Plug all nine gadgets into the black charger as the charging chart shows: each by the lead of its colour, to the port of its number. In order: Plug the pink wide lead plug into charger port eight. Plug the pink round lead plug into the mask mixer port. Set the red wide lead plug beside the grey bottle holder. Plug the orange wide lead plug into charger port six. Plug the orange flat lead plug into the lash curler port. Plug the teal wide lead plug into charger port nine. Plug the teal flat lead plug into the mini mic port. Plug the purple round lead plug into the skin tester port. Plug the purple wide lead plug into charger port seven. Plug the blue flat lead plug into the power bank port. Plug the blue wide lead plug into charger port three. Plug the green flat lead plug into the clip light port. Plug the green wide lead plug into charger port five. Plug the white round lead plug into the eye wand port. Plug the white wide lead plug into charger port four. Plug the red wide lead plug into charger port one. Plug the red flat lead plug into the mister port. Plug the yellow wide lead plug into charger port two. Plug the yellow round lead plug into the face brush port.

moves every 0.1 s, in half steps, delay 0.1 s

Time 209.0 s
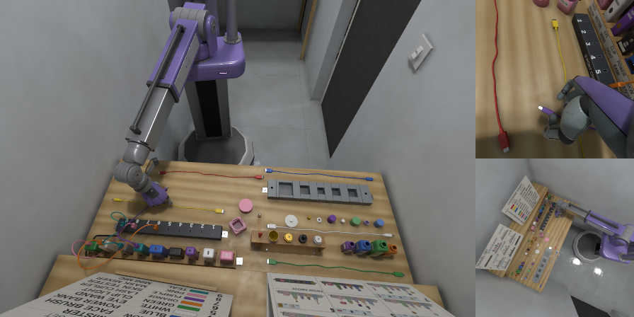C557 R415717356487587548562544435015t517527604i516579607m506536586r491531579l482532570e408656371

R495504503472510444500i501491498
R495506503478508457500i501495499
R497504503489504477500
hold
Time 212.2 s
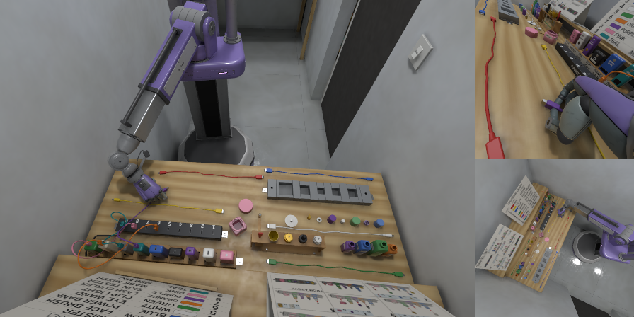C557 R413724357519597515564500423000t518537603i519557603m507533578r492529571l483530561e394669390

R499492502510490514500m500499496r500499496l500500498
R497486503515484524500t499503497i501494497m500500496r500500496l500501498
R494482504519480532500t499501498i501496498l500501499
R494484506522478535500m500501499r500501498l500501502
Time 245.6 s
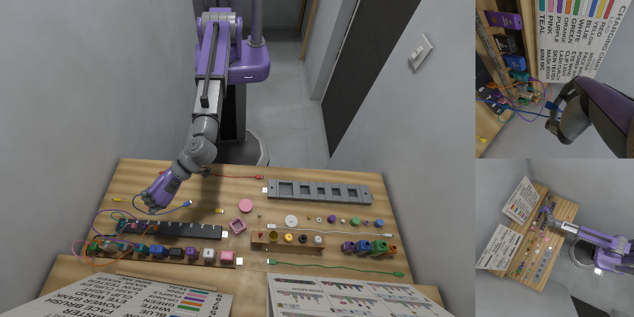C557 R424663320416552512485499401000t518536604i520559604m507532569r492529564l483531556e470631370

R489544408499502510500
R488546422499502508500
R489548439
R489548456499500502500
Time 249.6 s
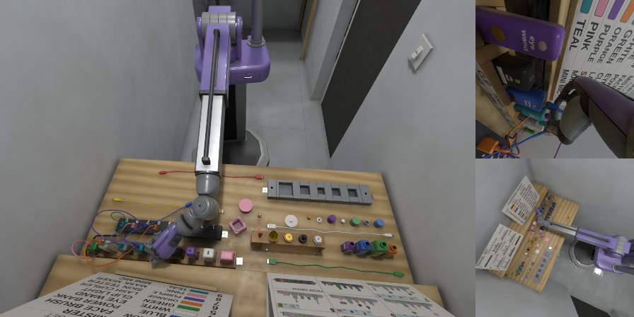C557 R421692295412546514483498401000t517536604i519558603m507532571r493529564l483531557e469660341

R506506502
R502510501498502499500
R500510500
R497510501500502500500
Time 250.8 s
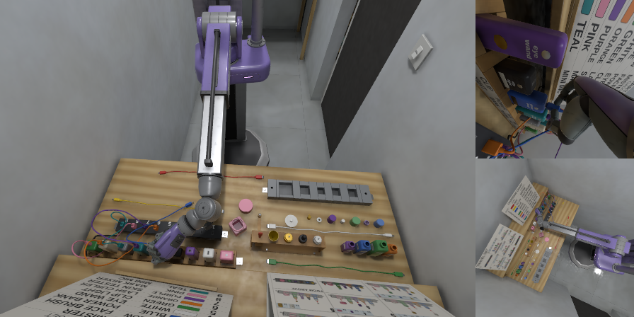C557 R422693295412546516480496402000t517537604i519559604m507532570r493529564l483531557e471662340

R499510502500502500500
R497510501
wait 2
R497504501
R497498503
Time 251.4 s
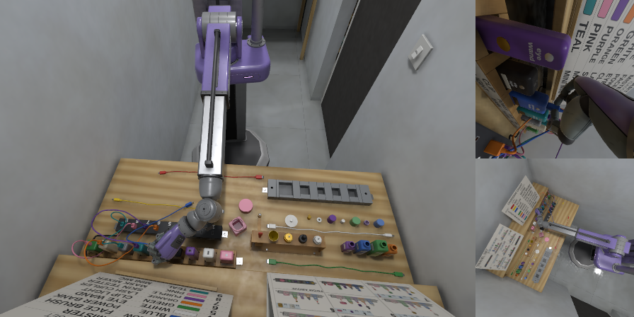C557 R423693295412545516479495402000t516537604i519559604m507532570r493529564l483531557e471663339

R497494503
R499494502t504518489i504483489
R499494502t500507496i501494497r500500499
Rt499500500i500501500r500501500
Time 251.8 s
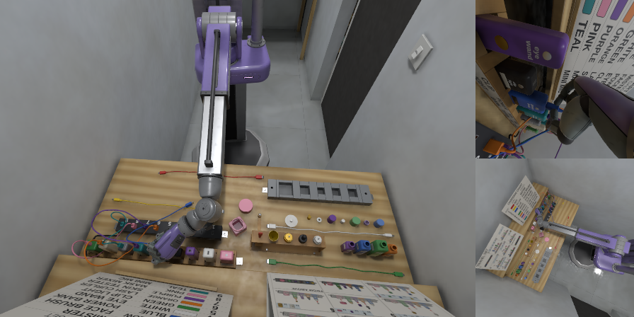C557 R422693296413546517479496402000t518537604i519558604m507532570r493529564l483531557e471662340

Rt499499500r499500500
Ri500501499r500500499
Rt499499500r500500499
Rt500497499i500502500
Rt499492500i499506501m500500504r499500503l500500503
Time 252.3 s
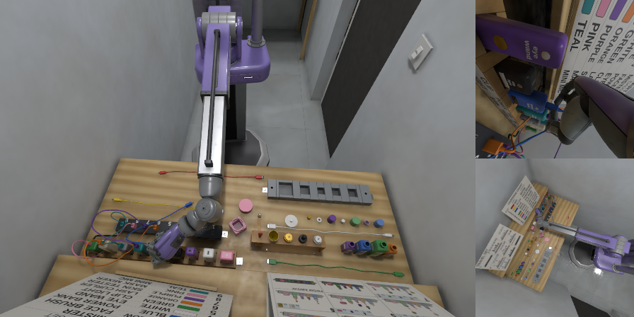C557 R423693296412545517479496402000t517535605i519561604m507532570r493529565l483531557e471662340

Rt500491499i499508501m500501508r499499506l500499506
Rt501495500i499505501m499503513r499501510l499500509
Rm499502511l500500505
Rt501501500i500499500m499503508l500501503
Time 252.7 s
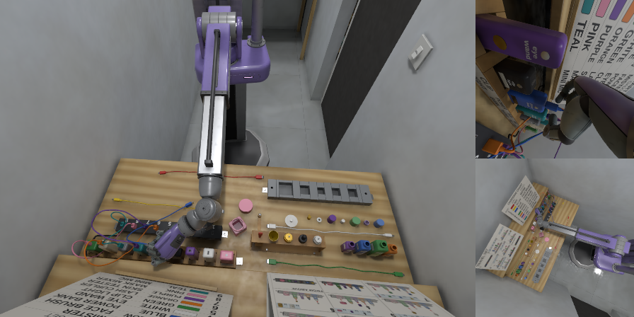C557 R423693296412545517479496402009t517527604i518568605m507533577r492529571l483530562e471662340

R499496502m500501503r500501504l500502506
R506488500m500501503
R513478500m500501502
R524466497m500501502
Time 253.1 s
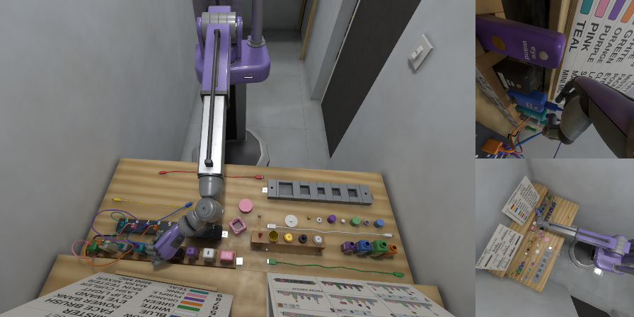C557 R423692295412545517479496402009t518527604i518568605m506535585r492530576l482532568e472661339

R528458497
R520470498
hold
R499498502
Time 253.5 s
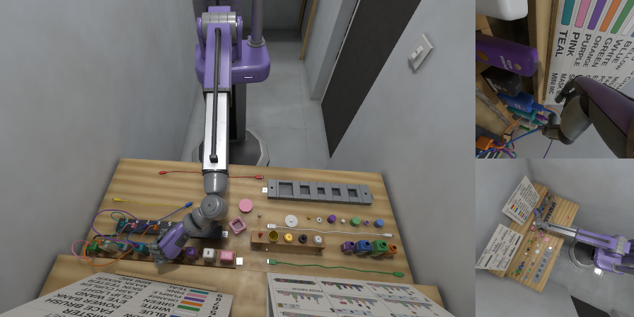C557 R428685295412546516479496402009t518528604i518568605m506536586r492531578l482532570e476655339

hold
R501496504
R513488519499498496500
R523480537499496489500
R527482558503492472500
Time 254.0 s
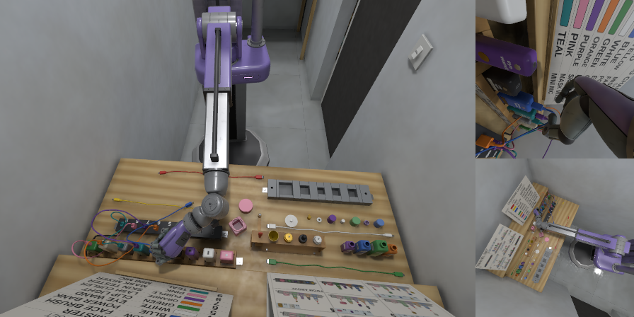C557 R429684296413546516480496402009t518528604i518568605m506536587r492531578l482532570e477654340

R523490571505486453500
R515500570506482445500
R508504564507482441500
R504510556507482441500
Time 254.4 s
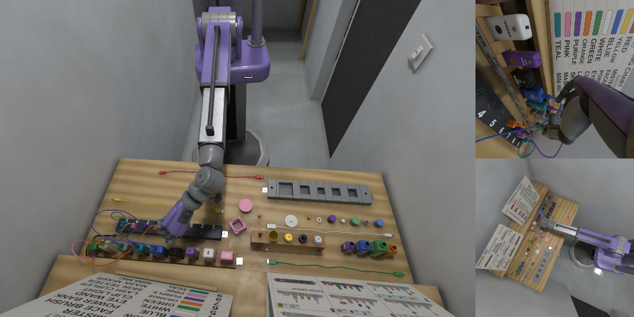C557 R435683309428569510489504401009t518528604i518568605m506536587r492531578l482532570e472642357

R501514553507482441500
R498518550507482441500
R497520547507482441500
R496522543507482441500
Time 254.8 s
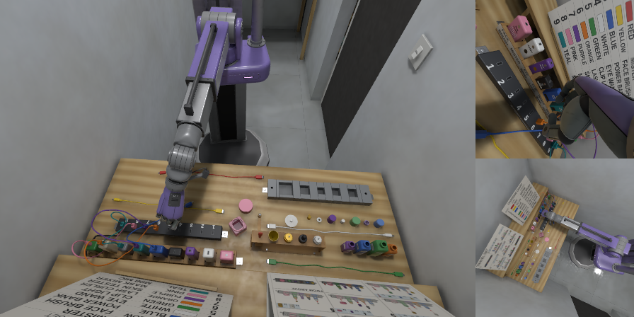C557 R437688320461592508506511401009t518528604i518568605m506536587r492531578l482532570e455635369

R496526543507482441500
R494532542507482441500
R494540542505482441500
R495548540505482441500
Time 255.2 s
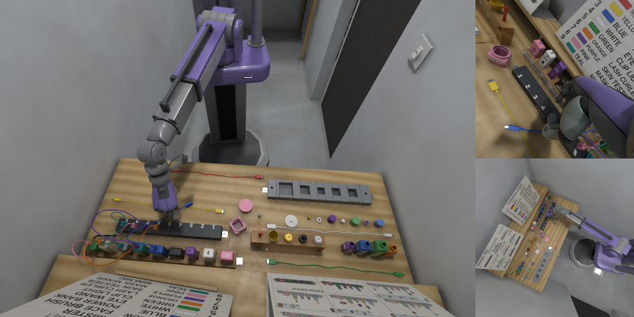C557 R438694330501599510524510403009t518528604i518568605m506536587r492531578l482532570e435639374

R493556540507482441500
R494572536508486452500
R496584532505490466500
R499574521502494482500
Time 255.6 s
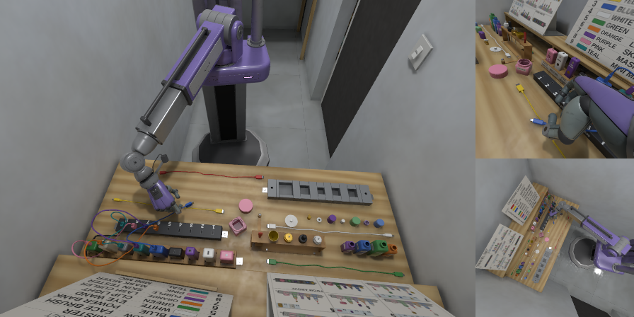C557 R438706338538591517538502408009t518528604i518568605m506536587r492531578l482532570e417656376

R499552510
R501528504
hold
hold
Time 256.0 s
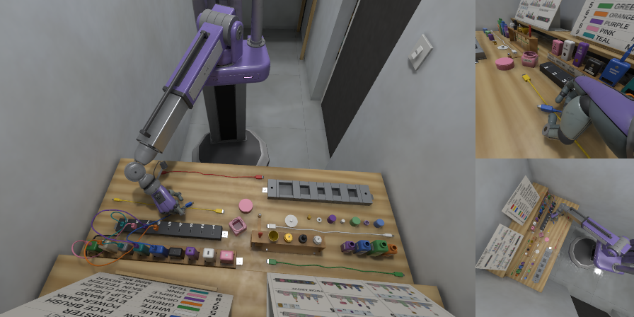C557 R438718341545587519541499409009t518528604i518568605m506536587r492531578l482532570e413668377

hold
R511506497502488501500
R521512494502476501500
R516518495502482501500
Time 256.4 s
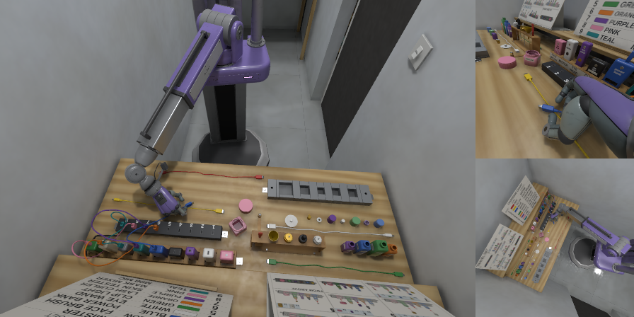C557 R440719341543588522546500411009t518528604i518568605m506536587r492531578l482532570e414669375

R504520499
R499516502
R500510500
R500504500
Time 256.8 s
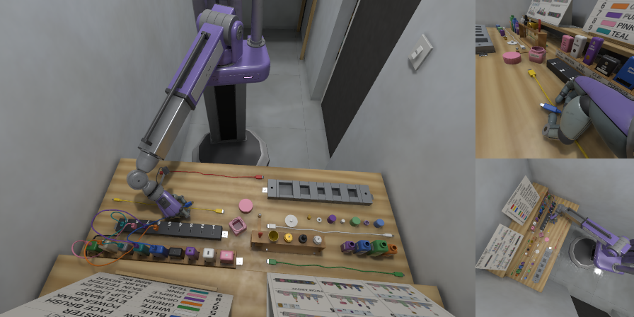C557 R441723341542587525551501414009t518528604i518568605m506536587r492531578l482532570e414672372

hold
Rt500502500i500498500
Rt500505500i501495499
hold
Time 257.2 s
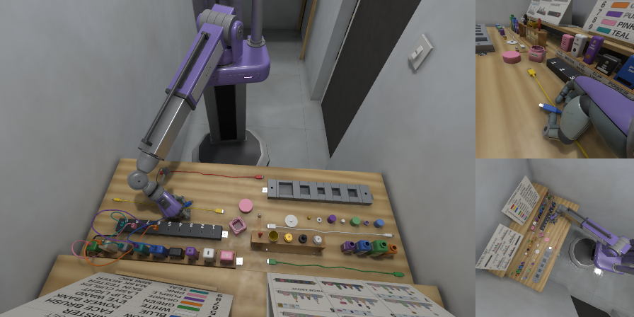C557 R441724340542587525550501414008t518528604i518567605m506536587r492531578l482532570e414673371

Ri501495499
Rt500502500i500495499
Ri500495499
Rt500502500i500496499
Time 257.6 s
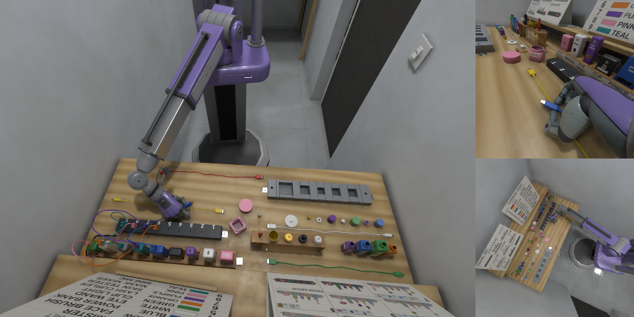C557 R441724340541587525550501414001t518533604i519561604m506536587r492531578l482532570e414673371

Rt500503500i501496499
Rt500504500i501496499
Rt500500499i500499500
Rt500503498i500497498m500500499r500500498l500500499
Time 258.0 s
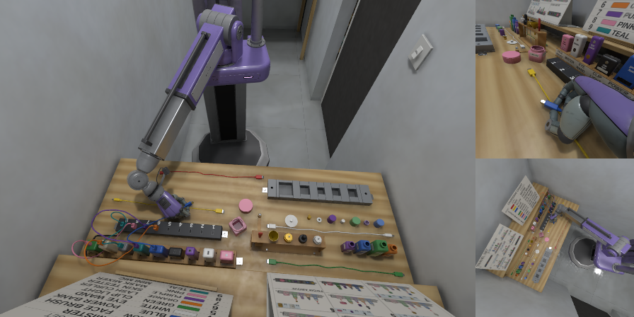C557 R441724340541587525550501414000t517535605i519557604m506536587r492531578l482532570e414673371

Rt501506496i501494496m500498496r500499496l501499496
Rt501507497
Ri501493496m500498496r500499496l502499496
Rt500506497m500498496r500499496l501500496
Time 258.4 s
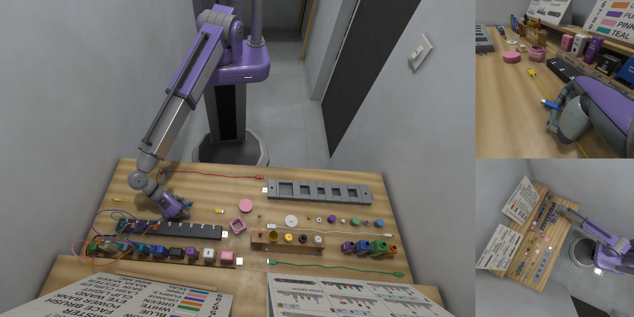C557 R441724340541587525550501414000t518536603i519557603m506535584r492530575l483532567e414673371

Rm500498496r500499496l501500496
Rm500499496r500499496l501499496
R499496502t501507496i502492495m500499496r500499496l501500496
R500484500t501512493i502488492m500499496r500499496
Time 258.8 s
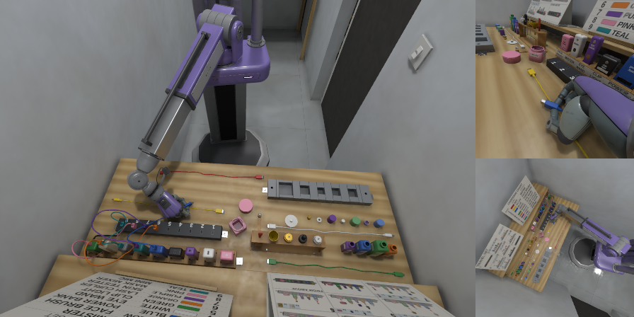C557 R441724340542587525550501414000t518537604i519557603m506533579r492529571l484531562e414673371

R501466498498498499500t501513492i503487491m500499496r500499496l500500497
R503444497490494505500m500499496r500500496l500500498
R504424495481490513500t502513492i501487491m500500496
R507406492471484524500r500500497l500500499
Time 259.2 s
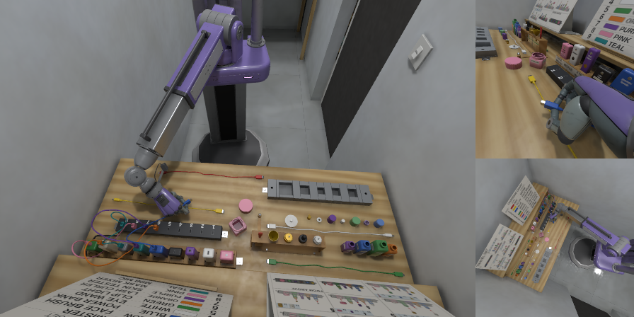C557 R441715339538590522553498415000t517537604i519556603m507532574r492528567l484531558e415667372

R508402488460478531500
R509408486455474534500m500501498r500500497
R507416485455474534500
R508422482455476534500
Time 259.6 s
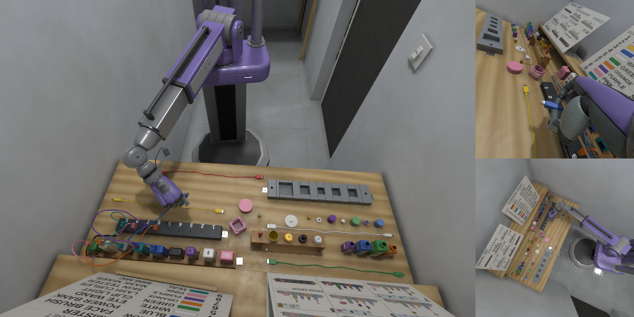C557 R442697336518598502566489426000t517538604i520556603m507532571r492528565l483531557e422647376

R509428478455476534500
R509438472455474534500
R508444463455474534500
R511462449455476534500
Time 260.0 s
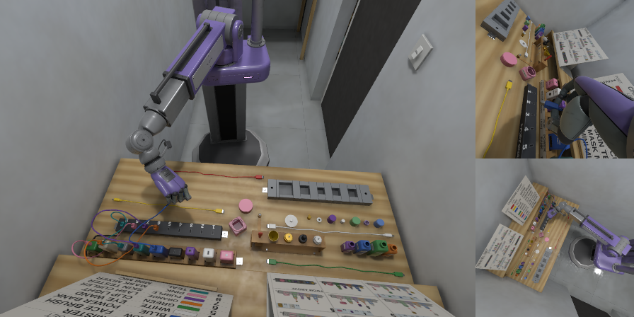C557 R443680329494594466584486447000t517538604i520556603m507533570r492528564l483531556e430635381

R511490441455476534500
R511530441455474534500
R509566448456476532500
R504596461461480527500
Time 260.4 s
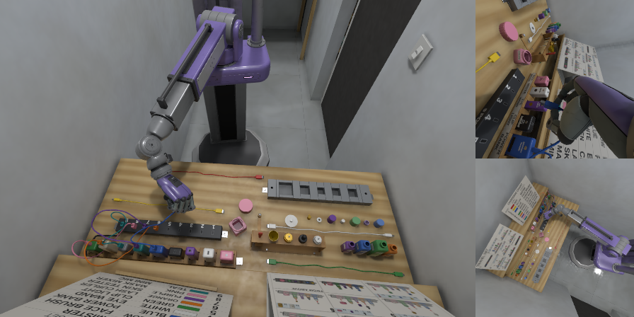C557 R445681315482574435594494468000t517538604i520556603m507533570r492528564l483531556e435637378

R504608474470484522500
R503598486481490513500
R502580494
R500552500
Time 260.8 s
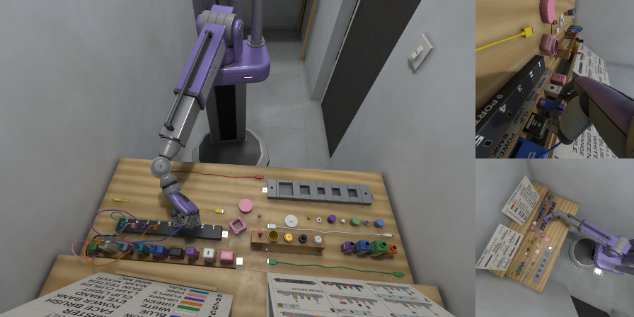C557 R446701309481557420597501477000t517538604i520556603m507533570r492528564l483531556e436660376

R499532502
R499514502
hold
hold
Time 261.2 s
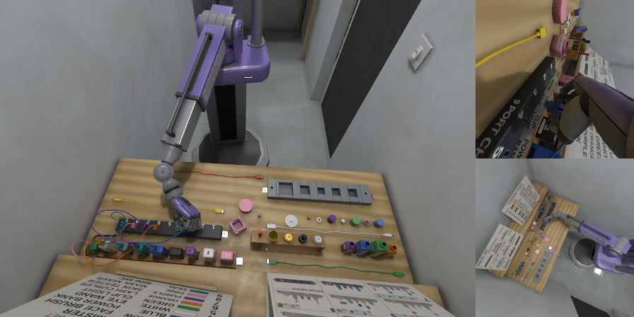C557 R446707309481557420597501477000t517538604i520556603m507533570r492528564l483531556e436667375

hold
R501502503497508491500
R501506503491514482500
R499506502492512487500
R499504502
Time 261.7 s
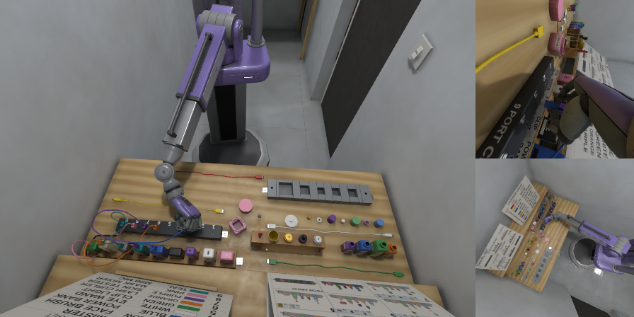C557 R446708309480557420596494472000t517538604i520556603m507533570r492528564l483531556e437670377

R501504503
R499504502
R499506502
R499506502
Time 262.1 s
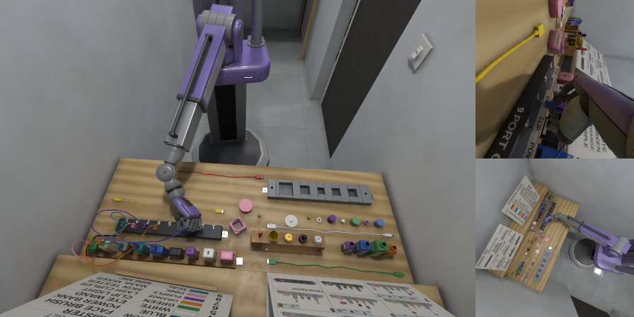C557 R446709309480556420595492470000t517538604i520556603m507533570r492528564l483531556e437672378

R499504502
hold
hold
R501502504497498501500t503516490i503484488
R502502507t503517489i503483487
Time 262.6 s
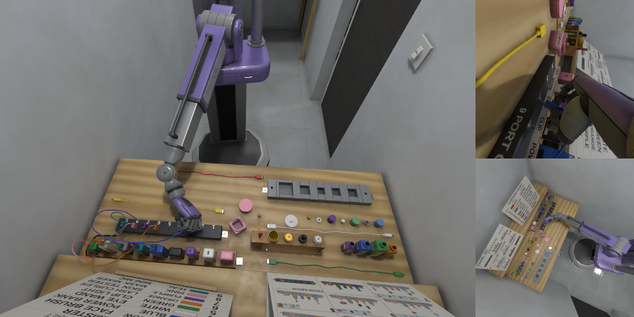C557 R446710309480556420595492470000t517538603i520556603m507533570r492528564l483531556e437672378

R501502509496498501500t504517489
R501504509496496501500
R500506506497498501500
R499510504499502502500
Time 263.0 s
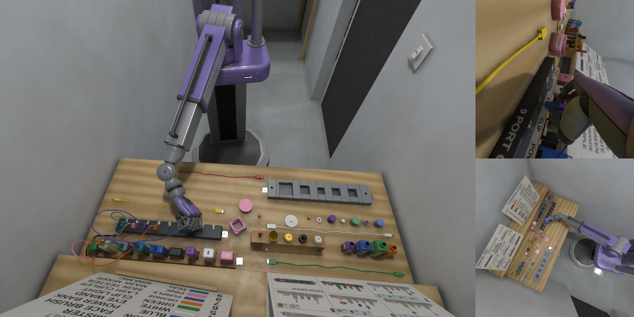C557 R447710310481554418596491472000t516538603i519556603m507533570r492528564l483531556e437673379

R499510502
R499512502500502500500
hold
hold
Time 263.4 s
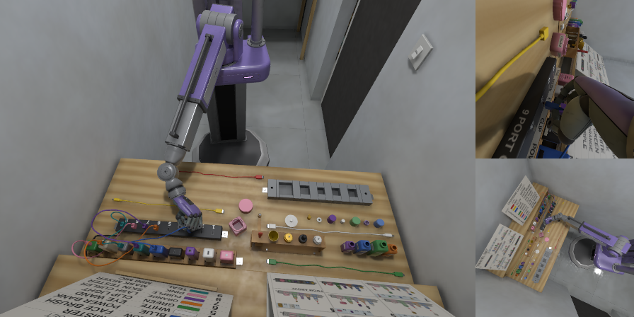C557 R447711310480553418595492471000t516538603i519556603m507533570r492528564l483531556e437674380

hold
Rt506520486i505480484
R499508502499502502500t506521485i505479483
R499510502
R499512502
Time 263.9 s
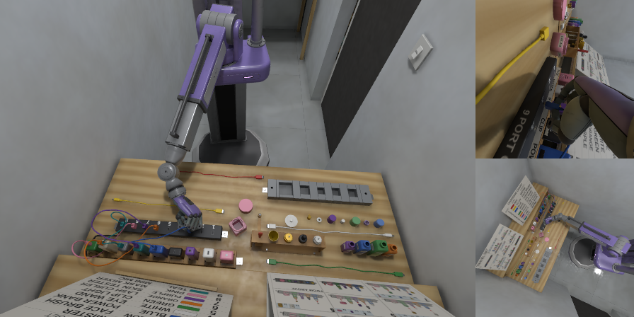C557 R447711311479553418595492470000t516538603i519556603m507533570r492528564l483531556e437674380

R500514500500502500500
R500512500500504500500
R500508500
R500510500
